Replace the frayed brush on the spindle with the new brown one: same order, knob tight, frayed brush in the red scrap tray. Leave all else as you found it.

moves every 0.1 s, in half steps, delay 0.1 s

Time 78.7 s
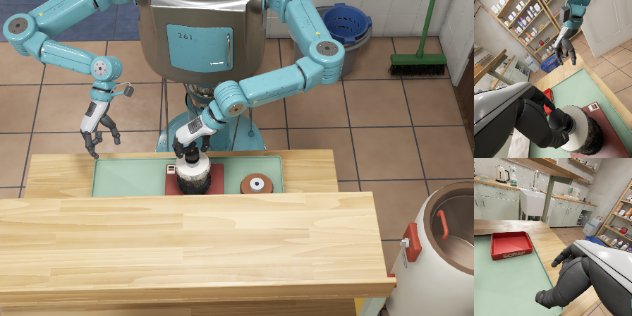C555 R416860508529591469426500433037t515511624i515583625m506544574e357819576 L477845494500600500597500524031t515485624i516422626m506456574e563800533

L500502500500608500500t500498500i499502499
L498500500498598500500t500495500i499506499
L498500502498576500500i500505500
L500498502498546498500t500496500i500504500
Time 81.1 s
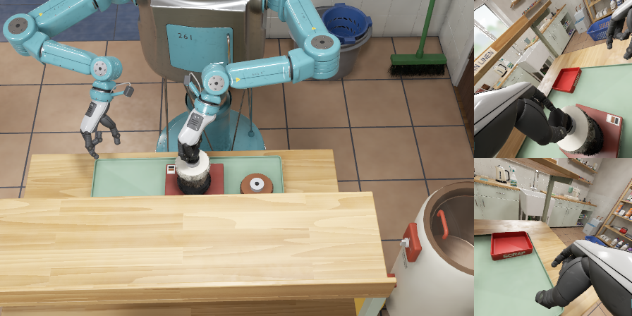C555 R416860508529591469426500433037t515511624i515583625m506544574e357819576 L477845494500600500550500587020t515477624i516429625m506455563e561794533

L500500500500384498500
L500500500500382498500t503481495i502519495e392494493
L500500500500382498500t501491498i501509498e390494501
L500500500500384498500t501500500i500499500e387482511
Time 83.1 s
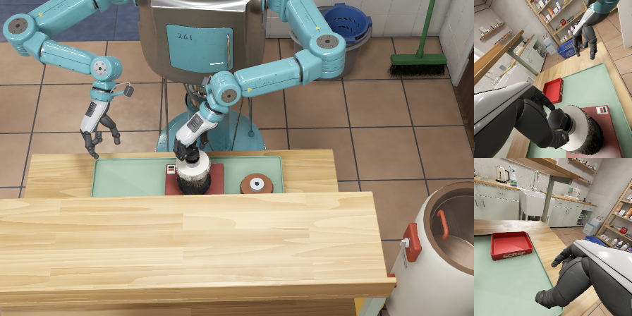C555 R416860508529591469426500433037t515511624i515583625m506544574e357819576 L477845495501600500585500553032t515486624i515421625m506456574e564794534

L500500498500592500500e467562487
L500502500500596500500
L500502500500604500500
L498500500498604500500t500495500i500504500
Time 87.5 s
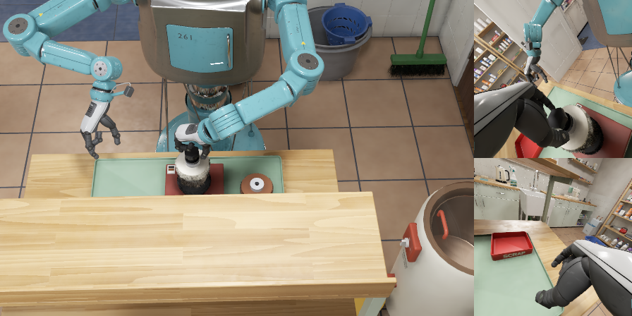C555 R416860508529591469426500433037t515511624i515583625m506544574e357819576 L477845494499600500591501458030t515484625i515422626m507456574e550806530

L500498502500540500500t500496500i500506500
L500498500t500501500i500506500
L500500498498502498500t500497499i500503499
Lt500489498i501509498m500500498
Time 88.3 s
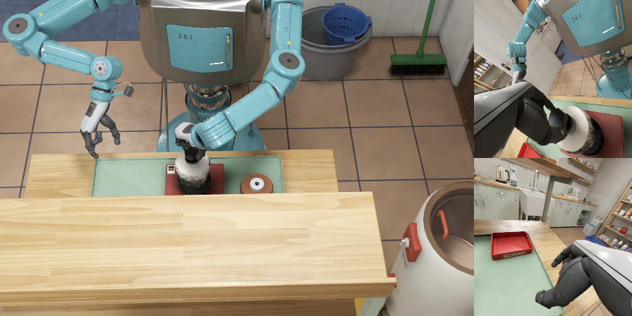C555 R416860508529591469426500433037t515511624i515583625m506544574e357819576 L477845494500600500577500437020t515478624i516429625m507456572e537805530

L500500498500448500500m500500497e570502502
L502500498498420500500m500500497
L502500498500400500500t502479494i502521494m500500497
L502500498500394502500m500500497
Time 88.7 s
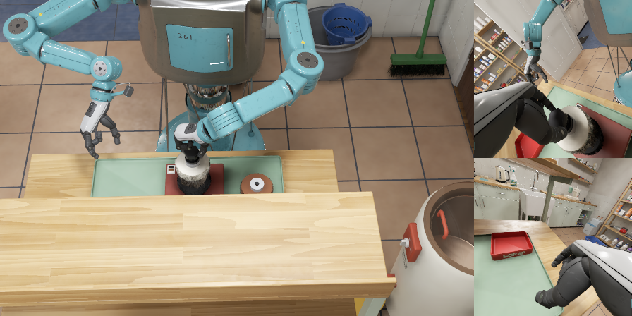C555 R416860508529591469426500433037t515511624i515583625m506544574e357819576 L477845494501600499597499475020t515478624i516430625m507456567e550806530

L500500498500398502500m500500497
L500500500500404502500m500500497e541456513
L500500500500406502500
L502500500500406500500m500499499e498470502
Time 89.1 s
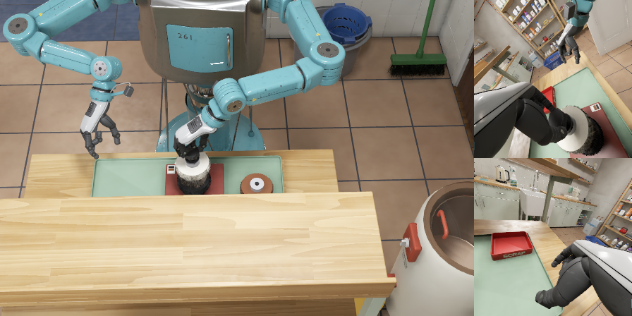C555 R416860508529591469426500433037t515511624i515583625m506544574e357819576 L477845494500600500589500545020t516477624i515430625m507456564e564800533

L500500500500402500500
L500500500500396500500
L500500500500390500500
L500500500500386500500e415478487
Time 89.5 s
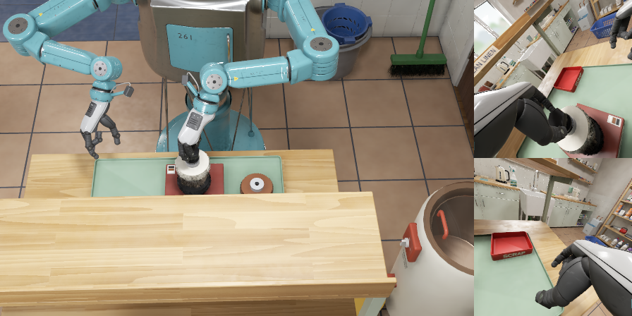C555 R416860508529591469426500433037t515511624i515583625m506544574e357819576 L477845494501600500546500589020t516477624i514429625m507455563e560795533

L500500500500384500500
L500500500500384500500t500483496i503518495
L500500500500384500500t500494499i501507499e393494503
L500500500500388500500t500501500i500499500e395484512
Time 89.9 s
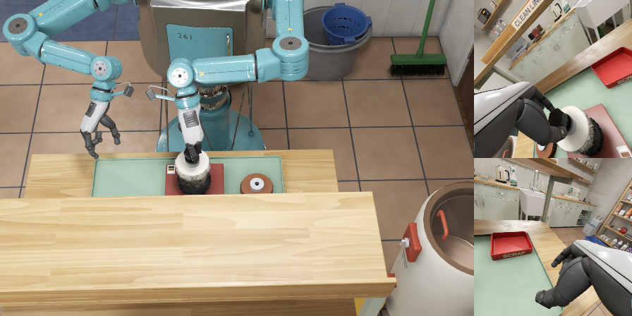C555 R416860508528591469426500433037t515511624i515583625m506544574e357819576 L477845494500600500457500590020t516478624i515429625m507455563e541793530

L500500500500406500500i500499500
L500500502500430500500t501501500i500498500e437504511
L500500502500478500500t501502500i500498500
L500498500498524500500t501505500i500495500m500500501
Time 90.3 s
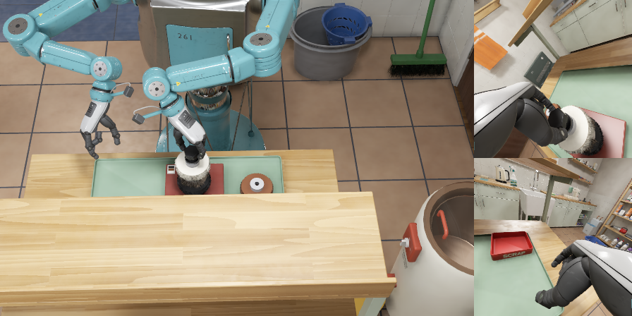C555 R416860508529591469426500433037t515511624i515583625m506544574e357819576 L477845494500600500413500550024t515480624i515427625m507455563e523792533

L502500498500562500500t500505500i500494500m500501505e555476494
L500500500500586500500m500500506
L500500500500596500500i500498500m500500506
L500500500500598500500m500500506
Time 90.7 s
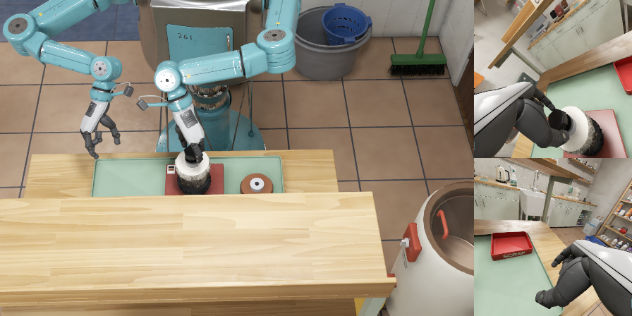C555 R416860508529591469426500433037t515511624i515583625m506544574e357819576 L477845494500600500446500584032t516485624i515421625m507456568e531788532

L500498500500596500500
L500498500500594500500t499497500i500502500m500501504
L500500500500580500500t499492500i500508500
L502500500500562500500t499489500i500512500
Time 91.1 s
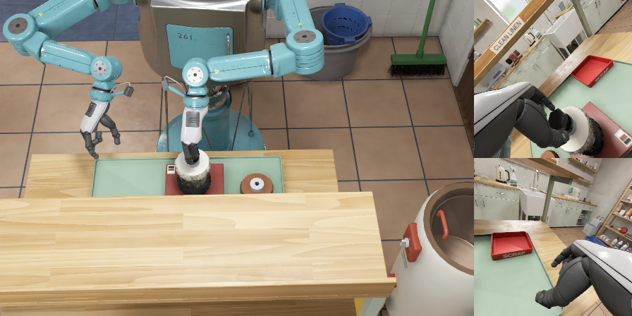C555 R416860508529591469426500433037t515511624i515583625m506544574e357819576 L477844494501600500511500599030t515484624i515422625m507457574e550788532

L500500500500534502500t500496500i501504500m499500500
L500500500500512502500t501490498i502510498m500500497e512498503
Lt502482495i503517495
Lt501479494i502520494m500500497
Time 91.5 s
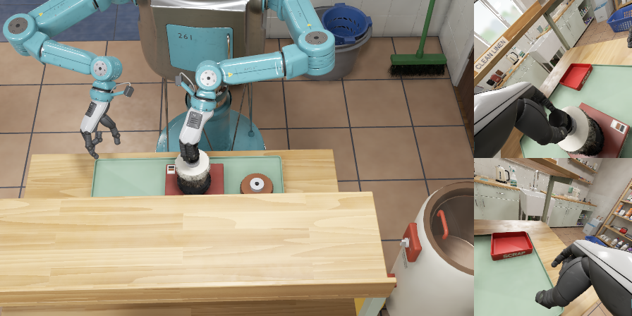C555 R416860508529591469426500433037t515511624i515583625m506544574e357819576 L477845494500600499533501595020t516477624i516429625m506457573e557790533

Lt501478494i502521494m500500497
L500498500502494500500m500500497
L500498500502484500500m500500497
L500496500500464500500m500500497
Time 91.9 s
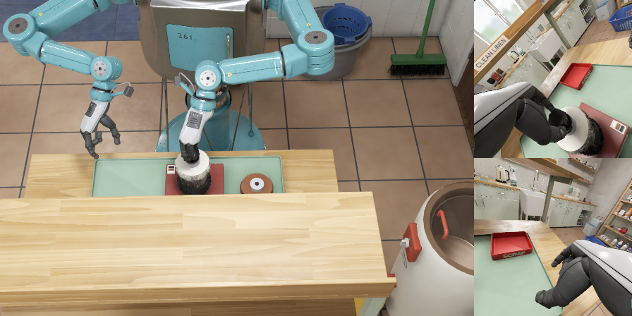C555 R416860508529591469426500433037t515511624i515583625m506544574e357819576 L477845494500600500530500596019t515477624i515430625m506457569e557790533

L500496500500436498500
L500496500500416498500m500500497e426486494
L500496500500410500500
L500496500498416500500
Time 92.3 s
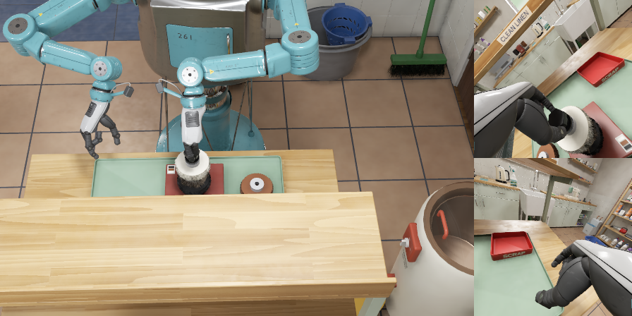C555 R416860508529591469426500433037t515511624i515583625m506544574e357818576 L477845494500600501491499600019t515477624i515430625m506457566e547788531

L500498500498428500500m500499498
L500498500500440500500e444502503
L502496500500452500500
L500500500500462498500e461492507
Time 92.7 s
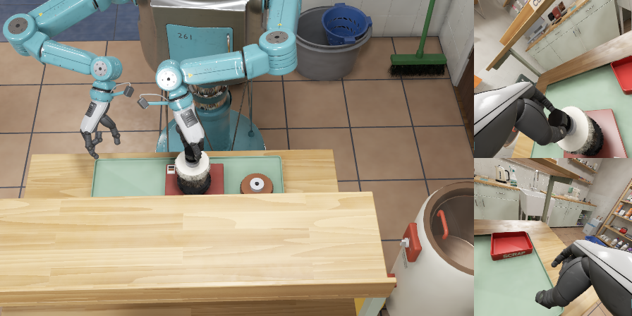C555 R416860508529591469426500433037t515511624i515583625m506544574e357818576 L477844494500600500441500581019t514477624i515430625m506456564e533789531

L500502502500474498500
L500500500500484500500e483486507
L502498500500492500500
hold
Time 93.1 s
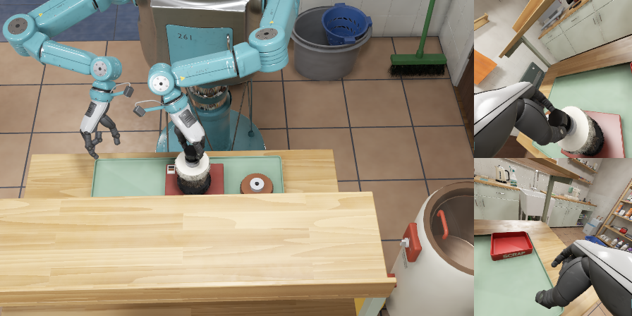C555 R416860508529591469426500433037t515511624i515583625m506544574e357819576 L477844494500600500425500566019t515477624i515430625m506456564e527787533

hold
hold
hold
L500496500
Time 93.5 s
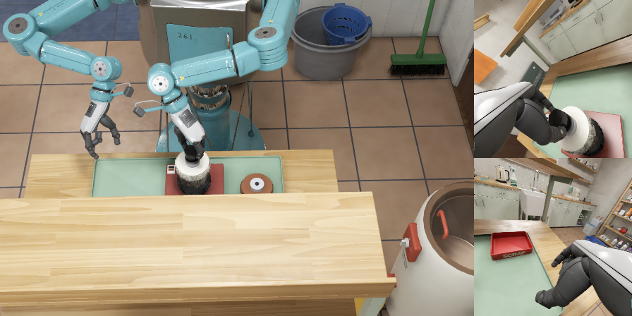C555 R416860508529591469426500433037t515511624i515583625m506544574e357818576 L477844494500600500424500566019t515477624i515430625m506456564e526787533

L500492500
L500490500
L500488500
L500488500
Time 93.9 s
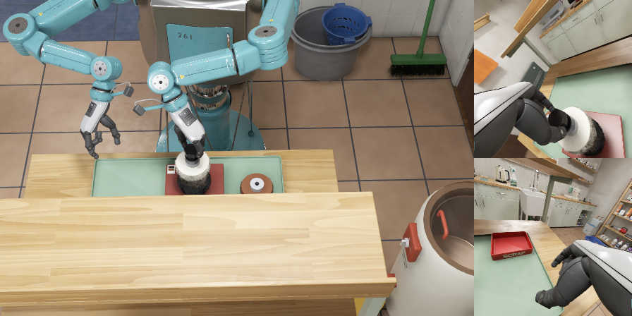C555 R416860508529591469426500433037t515511624i515583625m506544574e357818576 L477843494500600500425500566019t515477624i515430625m506456564e526786533

L500490500
L500494500
L500496500
hold
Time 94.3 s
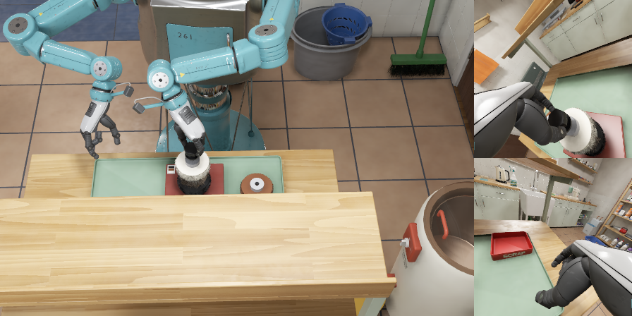C555 R416860508529591469426500433037t515511624i515583625m506544574e357818576 L477841494500600500425500566019t515477624i515430625m506456564e526785533

hold
hold
R520490498500494500500 L500478500e498484504
R545480494500488500500 L504458498e503468508
R569470490500482502500 L527456490496500500500e525460510
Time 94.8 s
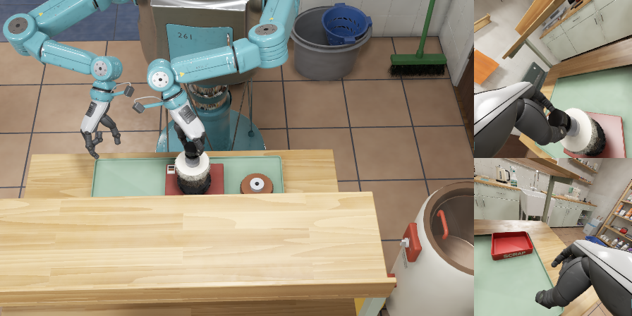C555 R417859508529591469427500432037t515511624i515583625m506544574e357818575 L477839494500600500425500566019t515477624i515430625m506456564e526784534

R587462487500478502500e543488439 L554466482492500499500e550466504
R599458486502474500500 L580480472488500499500e574478500
R602456484502472500500 L595490468486500499500e590486501
R601458486500472500500 L601498466484500499500e594494504
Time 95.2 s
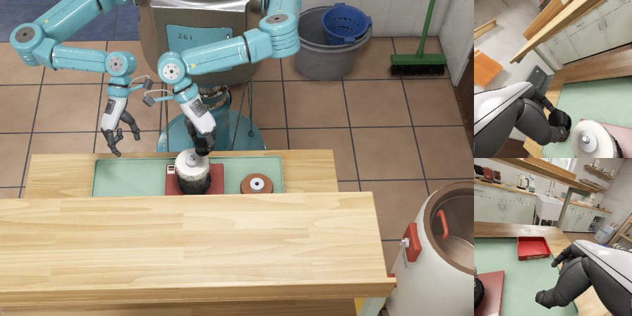C555 R434852505533591474438500421037t515511624i515583625m506544574e366816563 L487832491501600494425504566019t515477624i515430625m506456564e535777535

R601456486500474500500 L603498466484500499500e592494509
R599456486500474500500 L603496466484498499500e587494515
R593458485500474500500 L603496466484500499500
R577466488500478500500 L601496464484500499500
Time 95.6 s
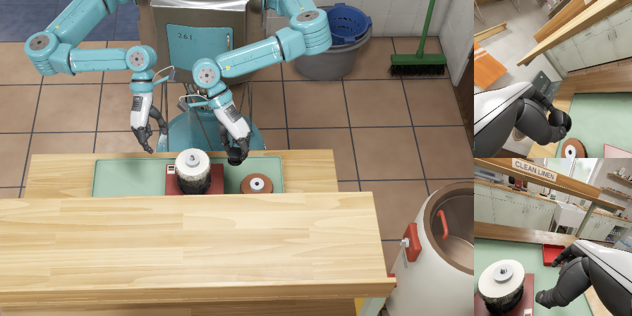C555 R456842502537591481455500411037t515511624i515583625m506544574e379812551 L508831483501599483425512564019t515477624i515430625m506456564e554776536

R557474493500484500500 L601496466484500497500
R530486496 L601498466484500497500
L601498466484500499500
L599498466484500499500
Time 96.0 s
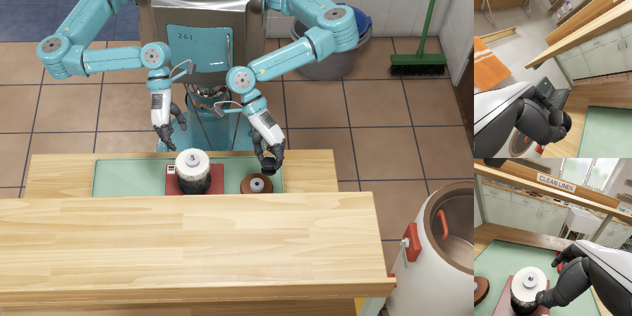C555 R468837501538591486466500406037t515511624i515583625m506544574e388809546 L530830475503596472425521563019t515477624i515430625m506456564e572778541

L593498469484500499500
L576498476486500499500
L556498482490498499500e530506521
L529498488
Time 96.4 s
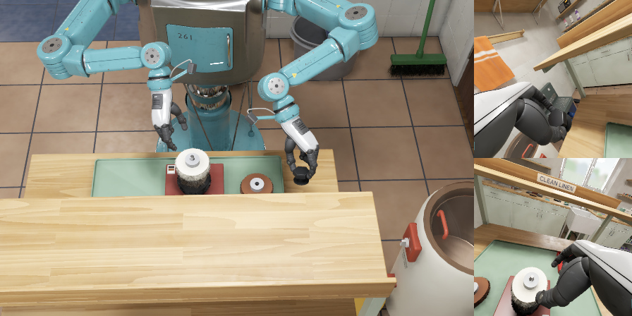C555 R468837501538591486466500406037t515511624i515583625m506544574e388809546 L547830469503593463425527561019t515477624i515430625m506456564e585782548

hold
hold
L500500500
R500500500
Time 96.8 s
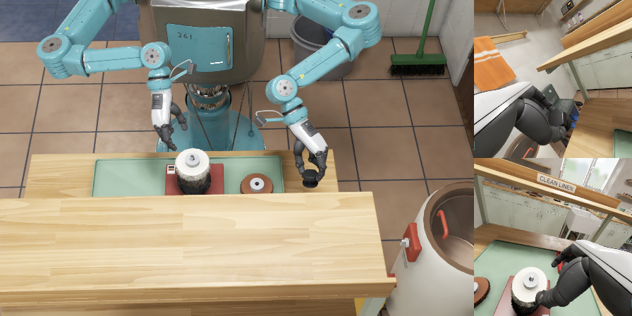C555 R468837501538591486466500406037t515511624i515583625m506544574e388809546 L552830467504592460425529559019t515477624i515430625m506456564e586782549

R504508496t500503500i500498500
R515520489t500508500i500493500m500500498
R526536482t500501500i500499500m501500500
R532546476t500508499i500493499m500500499
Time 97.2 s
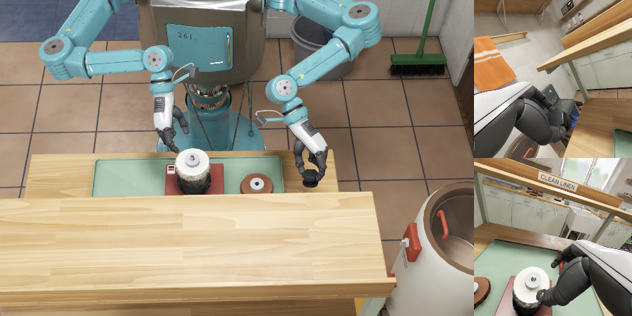C555 R469839500538591486466500406033t515514624i515580626m506544574e389810546 L552830467504592460425529559019t515477624i515430625m506456564e586782549

R530548476t500499500i500501500m500500501
R524542482i500501500
R515536489t500502500i500496500
R506532496t500509500i500489500
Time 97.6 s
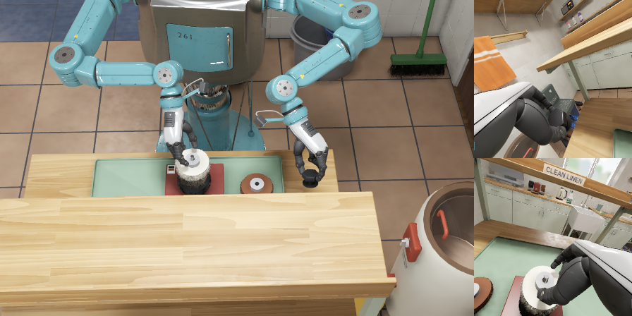C555 R476849495538591486466500406030t515516624i515578625m506544574e395815544 L552830467504592460425529559019t515477624i515430625m506456564e586782549

R500524500t500512500i500488500
Rt500505499i500496499
R500502500t501511497i502490497m500500497
Rt501518495i502482495
